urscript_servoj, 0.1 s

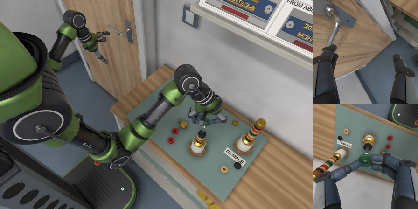R joints 16 9 123 -33 -97 -144, 484 -405 1060, 4 -8 -100, -41 91 -9, 20, tips 0 -19 129, 12 18 131, -12 18 131. L joints 9 0 121 18 -116 28, 530 258 997, 64 10 -76, -61 -53 -59, 126, tips 0 75 145, 12 -74 147, -12 -74 147. Torso joints 702. Base. Camera 80 -552 1775, 39 39 -83, 68 -73 -2
servoj([0.2742, 0.1535, 2.1385, -0.5737, -1.6861, -2.5220]) # right
rq_move(215) # right
set_thumb([0.000, -0.019, 0.129]) # right
set_index([0.012, 0.018, 0.131]) # right
set_middle([-0.012, 0.018, 0.131]) # right
servoj([0.1511, -0.0040, 2.1049, 0.3123, -2.0172, 0.4911]) # left
rq_move(0) # left
set_thumb([0.000, 0.075, 0.145]) # left
set_index([0.012, -0.074, 0.147]) # left
set_middle([-0.012, -0.074, 0.147]) # left
set_torso([0.702])
set_base([0.000, 0.000, 0.0000])

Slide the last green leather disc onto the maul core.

servoj([0.2775, 0.1306, 2.1251, -0.5682, -1.6523, -2.5009]) # right
rq_move(245) # right
set_thumb([0.000, -0.009, 0.123]) # right
set_index([0.012, 0.010, 0.127]) # right
set_middle([-0.012, 0.010, 0.127]) # right
servoj([0.1510, -0.0033, 2.1034, 0.3122, -2.0166, 0.4910]) # left
set_base([0.000, 0.000, 0.0001])
